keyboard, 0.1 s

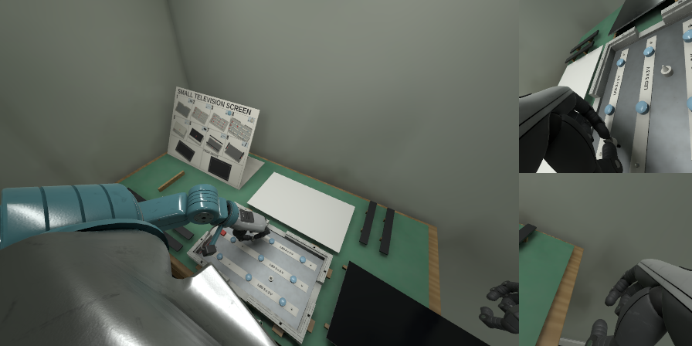R 475 475 98, -11 97 22, 79 -5 61, 13, tips 18 28 106, 17 67 107, 6 44 75. L -20 527 277, -1 100 8, -98 1 -21, 2, tips 17 -33 107, 19 -56 108, 6 -44 66. Base. Head 45 43. Camera 554, 0 69 73, 100 0 0

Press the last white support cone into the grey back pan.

L> f4 i1 x2
